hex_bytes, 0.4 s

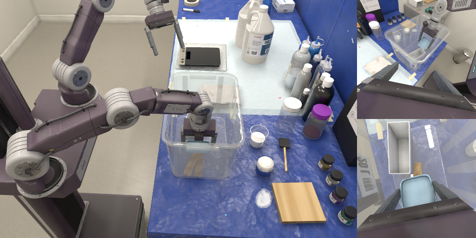R 60 863 690, 0 98 18, 100 1 -6, 100. L -52 641 1019, 30 74 -60, -90 0 -45, 110. Camera 1779, -1 72 69, 100 2 0

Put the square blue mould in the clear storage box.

75C7FCABC7F37E17FA268805803800800800800000
